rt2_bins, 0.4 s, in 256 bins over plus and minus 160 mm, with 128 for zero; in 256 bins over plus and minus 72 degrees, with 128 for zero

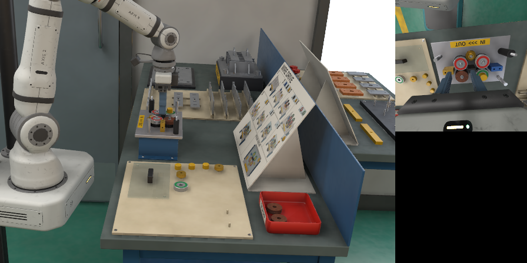R 370 244 129, 1 -1 -100, -16 99 -1, 45. Base. Camera 641 -1261 685, -10 92 -38, 99 13 6

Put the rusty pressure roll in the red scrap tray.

0 142 131 106 128 128 128 151 128 128 128
